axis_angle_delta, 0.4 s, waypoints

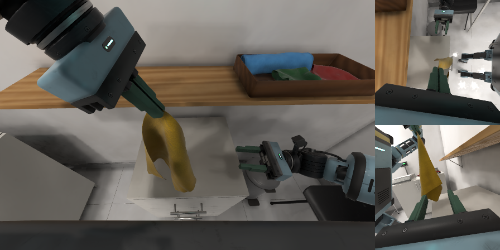R 373 -172 954, 8 100 2, 100 -8 -1, 49. L 350 55 1178, 15 -42 -89, -97 13 -22, 2. Base. Head 0 49. Camera 186 0 1324, 66 0 -75, 0 -100 0

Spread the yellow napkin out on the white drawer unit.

right position: 0.0 0.0 0.0
left position: 0.9 -0.2 0.0; rotation: 0.20 -0.41 -0.89 13.7; gripper: 0.3
base: 0.0 0.0 0.0
head: 0.0 -0.1
